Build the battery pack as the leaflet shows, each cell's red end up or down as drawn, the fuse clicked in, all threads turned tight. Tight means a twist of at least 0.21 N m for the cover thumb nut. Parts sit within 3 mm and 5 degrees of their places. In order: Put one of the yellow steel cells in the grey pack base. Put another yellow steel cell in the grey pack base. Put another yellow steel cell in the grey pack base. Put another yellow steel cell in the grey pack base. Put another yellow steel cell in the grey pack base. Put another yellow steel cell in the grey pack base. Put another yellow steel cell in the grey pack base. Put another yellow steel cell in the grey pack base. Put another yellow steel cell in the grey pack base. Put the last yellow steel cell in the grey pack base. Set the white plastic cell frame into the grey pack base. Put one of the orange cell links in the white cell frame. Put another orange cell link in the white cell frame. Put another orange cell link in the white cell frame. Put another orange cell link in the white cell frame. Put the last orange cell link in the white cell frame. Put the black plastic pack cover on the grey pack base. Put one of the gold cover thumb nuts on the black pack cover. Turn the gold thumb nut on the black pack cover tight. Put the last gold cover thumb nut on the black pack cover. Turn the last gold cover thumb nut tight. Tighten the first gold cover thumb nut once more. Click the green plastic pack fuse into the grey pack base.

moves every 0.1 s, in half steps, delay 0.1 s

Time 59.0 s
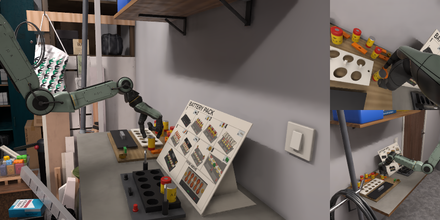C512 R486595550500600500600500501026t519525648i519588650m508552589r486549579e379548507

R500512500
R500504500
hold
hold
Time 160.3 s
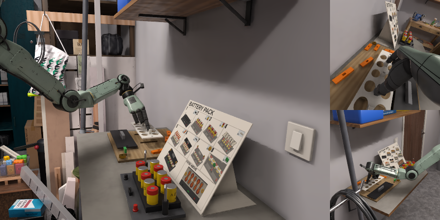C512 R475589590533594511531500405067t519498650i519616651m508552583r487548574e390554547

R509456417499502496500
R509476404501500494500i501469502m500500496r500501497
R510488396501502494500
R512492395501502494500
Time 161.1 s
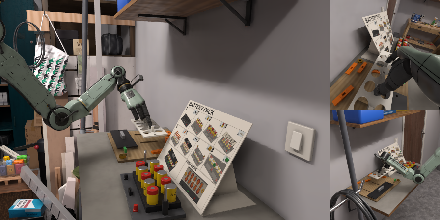C512 R480577551539591513530501404068t519498650i520615651m508554576r486551568e387569524

R510494396
R512494395499502498500
R513494396499502498500
R512494397
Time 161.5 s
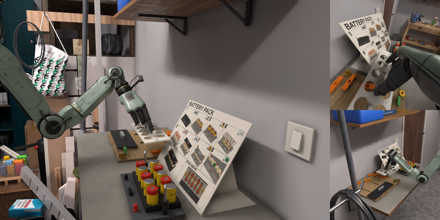C512 R482576527541591513529500404068t519498650i520615651m508554575r486551567e385574513

R510494396499502498500
R510492396
R512492397498502501500
R512492397498502504500
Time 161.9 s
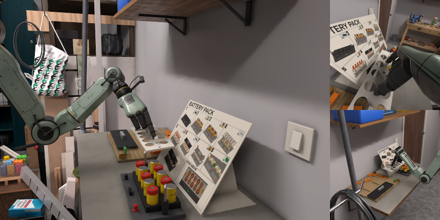C512 R485575504541590512528500404068t519498650i520615651m508554575r486551567e384576503

R513492396498502504500
R513492396498502504500
R512492397496502505500
R510492396496502505500
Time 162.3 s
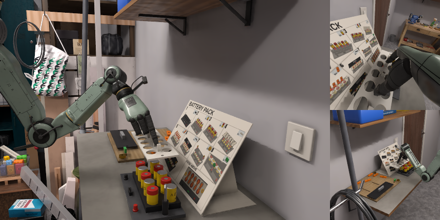C512 R488574481538592512528501404068t519498650i520615651m508554575r486551567e387576495

R512496397496502505500
R511500400496502505500
R508516423498502504500
R506536455
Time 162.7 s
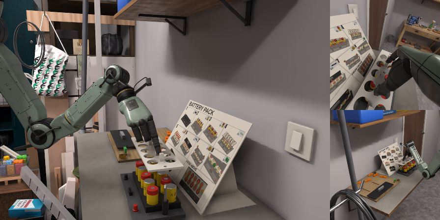C512 R490573459534594510527500404068t519498650i520615651m508554575r486551567e391574486

R501536482
R499518498
hold
hold
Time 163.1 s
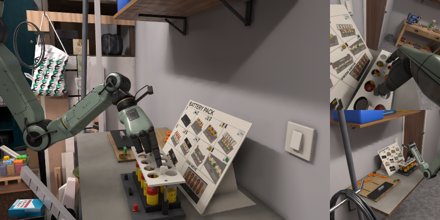C512 R491579452533594509526500404068t519498650i520615651m508555575r486551567e389575484

R500500500
hold
hold
hold
R499502498
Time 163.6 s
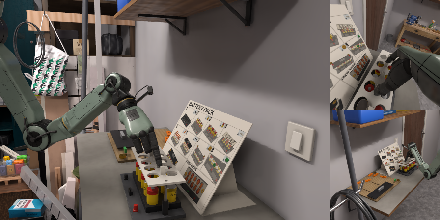C512 R491579452533594509526500404068t519498650i520615651m508555575r486551567e389575484

R499504498499500498500
R497504500
R498504501
R500504500
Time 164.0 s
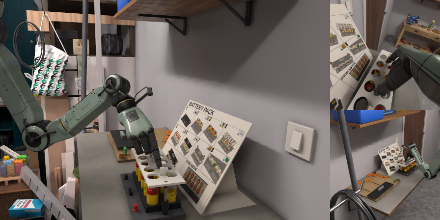C512 R491580452534594509526499404068t519498650i520615651m508555575r486551567e388575484

R500504500
R500504500
R500506500
R498508501
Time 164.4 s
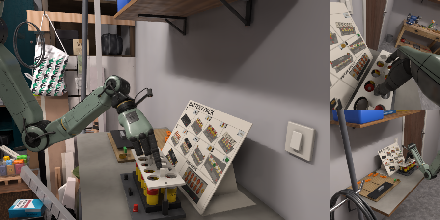C512 R491581452534594509526499404068t519498650i520615651m508555575r486551567e387576484

R498510501
hold
hold
hold
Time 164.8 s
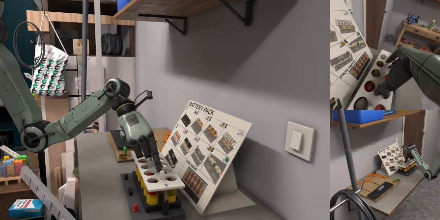C512 R491583452534594509526499404068t519498650i520615651m508555575r486551567e387576484

R499508498
R499516498
R500520500
R501520502
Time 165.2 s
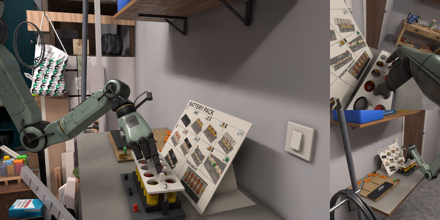C512 R491585452534594509526500404068t521498650i520615651m508555575r486551567e386576484

R500520503
R501512502
R500506500
R497506500
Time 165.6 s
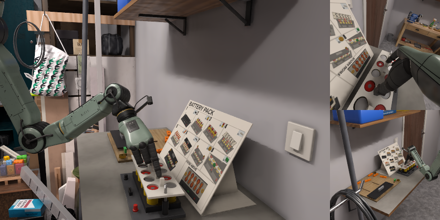C512 R491588452533594509526500404068t520498650i520615651m508555575r486551567e384577484

R498510501
R500514500
R500518500
R500516500
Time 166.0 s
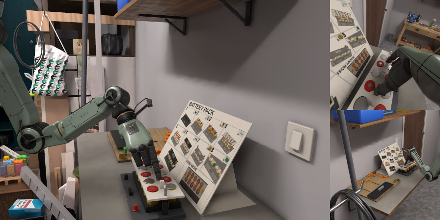C512 R491591452534594509526499404068t520498650i520615651m508555575r486551567e383578484

R500510500
hold
hold
hold
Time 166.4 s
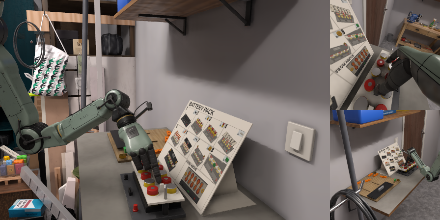C512 R491593452534594508526499404068t520498650i520615651m508555575r486551567e382578485

Rt500516501i500485502
Rt501500500i500499500
Rt500499500i500501500
hold
Rt500500501
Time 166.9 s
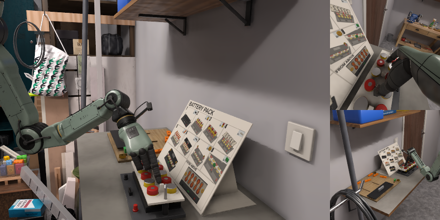C512 R491593452534594508526499404071t520496649i520617651m508555575r486551567e382578485

Ri501500500
Rt500499500i500501500
hold
R500492500t501500500
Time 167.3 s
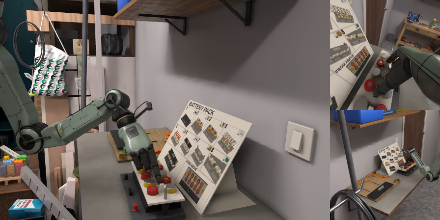C512 R491593452534594508526499404073t519494649i520618651m508555575r486551567e382578485

R500478500
R500468500t500499500m500499503r500499502
R500466500t500497499i500502499m500499507r500499506
R500474500t500496499i500503499r500499508
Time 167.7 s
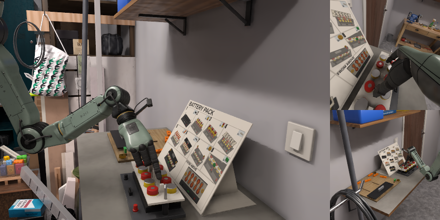C512 R491589452534594509526499404074t520494649i520619650m508554576r487551568e384577484

R500488500t500497499m500500507r500499507
Rm499500507r500499506
Ri500501500r500499504
Rm500499504
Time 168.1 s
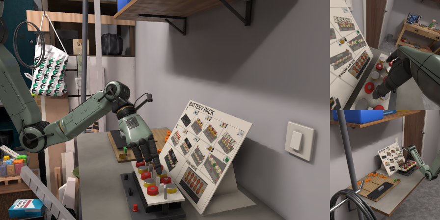C512 R491586452534594509526499404078t520490648i520622649m508553585r487549577e385577484

R498486504500496500500t500505501i500494501m500499502r500500502
R495462514500492503500t500509501i500490501r500500501
R494456528500484503500t500511500i500488500m500500501
R491472545498474504500t500503500i500498500
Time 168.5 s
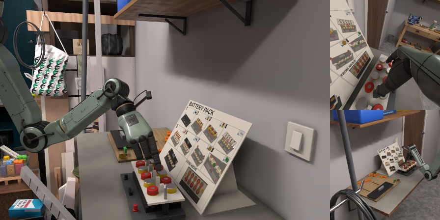C512 R490582454533594509529499404071t520494649i520616650m508552589r487548580e387576484

R489490554498468507500t499507501i500493501m500500499r500500499
R488498557498464507500t499500500i500499500m500501500r500500501
R490498556496464505500t500503499i500497499m500500501r500500501
R492498555496466505500t500500499i500500499m500500501r500500501
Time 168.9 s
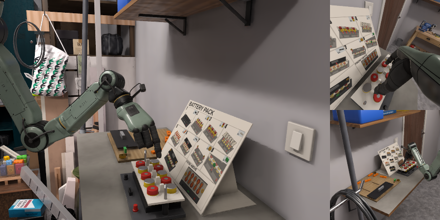C512 R488578465526595514550499413059t519502650i520608651m508553589r487548579e385577486

R492500555498466507500t500502500
R493500556498466507500t500508501i500491501m500500498r500500498
R493500556498466504500t500502500i500499500m500500499r500500499
R496500556497466502500i500501500
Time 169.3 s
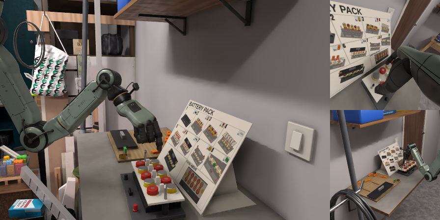C512 R486578477518597517571499429056t519504649i520607650m508553590r487548580e384577488

R496500556495466504500m500500501
R497498555495466504500
R498498557495466504500t500499500
R500498556495466504500
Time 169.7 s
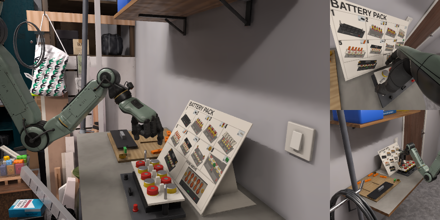C512 R485578490511598517587499450056t520505649i520608650m508553589r487548579e383578490

R501500557495466504500
R503500556497466502500
R504500558496466501500
R507498555494466499500
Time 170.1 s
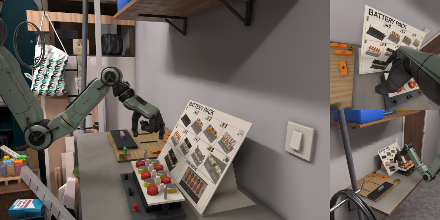C512 R485578502504599515597500475057t519504649i520608650m508553590r487548579e386577492

R510498555496466501500
R511500557494466502500
R514500557494466499500
R517500558494466499500
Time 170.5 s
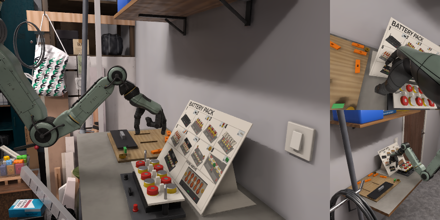C512 R486578514500600510600500501057t519504649i520608650m508553590r487548579e390575495

R517498555494466499500
R518498557496466498500
R518504557496466498500
R517510555495466496500
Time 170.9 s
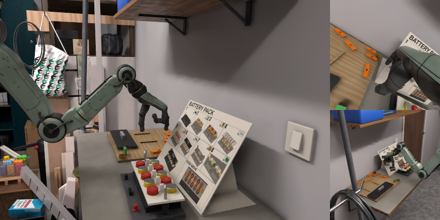C512 R490578527498600505596500527057t519504649i520608650m508553590r487548579e395571499

R516524551495470496500
R513546546496474498500
R509562534499480498500
R505568516500488497500
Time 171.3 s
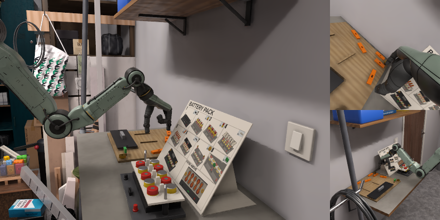C512 R494584538499600500587501549057t519504649i520608650m508553590r487548579e398569502

R502566506
R500560500
R499544498
hold
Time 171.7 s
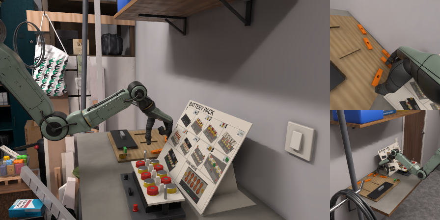C512 R495598541500600500584501554057t519504649i520608650m508553590r487548579e394571501

R499504498
hold
hold
hold
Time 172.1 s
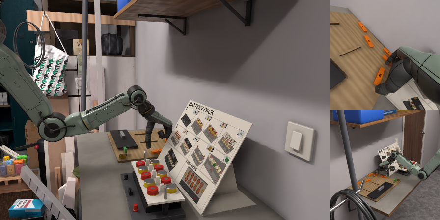C512 R495600540500600500585500553057t519504649i520608650m508553590r487548579e393572501

R501514502
R503526500
R500528500
R499524498
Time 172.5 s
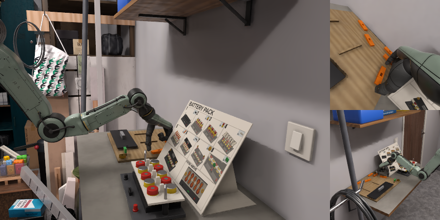C512 R495604541500600500585500553057t519504649i520608650m508553590r487548579e393572501

R499518498
R500510500
R500504500
hold
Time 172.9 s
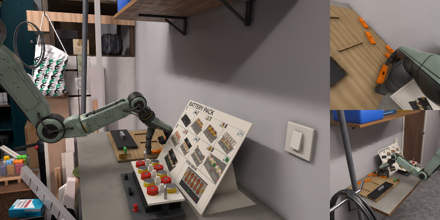C512 R495607540500600500585500553057t519504649i520608650m508553590r487548579e392573501

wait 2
Rt500503500i500497500
Rt500504500i500495500
Rt500504500
Rt500504500i500495500
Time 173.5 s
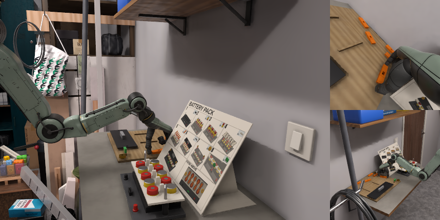C512 R495607540500600500585500553053t520507649i520604650m508553590r487548579e391573500

Rt500504500i500496500
Rt500504500
Ri500497500
Rt500511500i501488500m500500497r500500498
Rt501518499i502481499m500499496r500500496
Rt501517499i502483499
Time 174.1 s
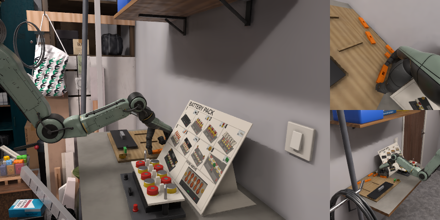C512 R495607540500600500585500553047t519510649i520600650m508553589r487548579e391573500

R500484500t501516499i501485499m500500496r500500496
R500458500t500513499i500488499m500500496r500500497
R500432500t500510499i500491499m500500496r500500497
R499416498t500508500i500493500m500500496r500501497
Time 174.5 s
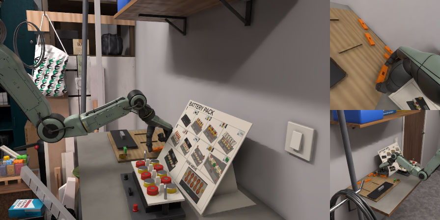C512 R495603540500600500585500553045t520511649i520599650m508552584r487549574e392573501

R499412488t501506500i501494500m500500496r500501497
R495416471498502501500t501504500i501495500m500501497r500501498
R491428446500504500500i501496500m500501500r500501500
R486450423501506502500t500505500i500495500
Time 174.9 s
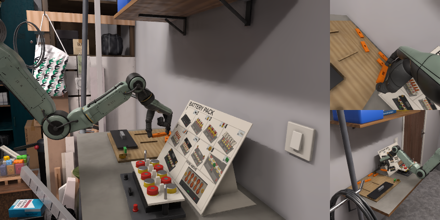C512 R494585537501600500585500553046t520511649i520600650m508552579r487550570e398569501

R482472405500508503500i500494500
R480490396498508501500t500506500
R482502392498508501500
R484504391500508503500t500507500m500500499r500500499
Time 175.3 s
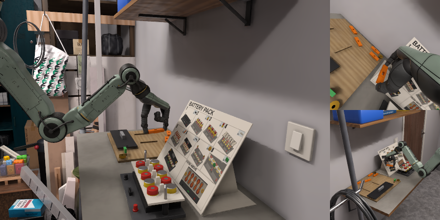C512 R491577518501600500588499548047t520510649i519599650m508553580r487550571e397571493

R487502391500508503500
R492502392500508500500
R497502391500508500500
R500502392498508501500
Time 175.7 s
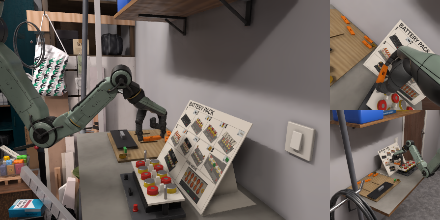C512 R488578494501600501590499543047t520511649i519599650m508553579r487550570e394572484

R504502394498508501500
R508502393498508501500
R514502393498508501500
R519502394497510500500
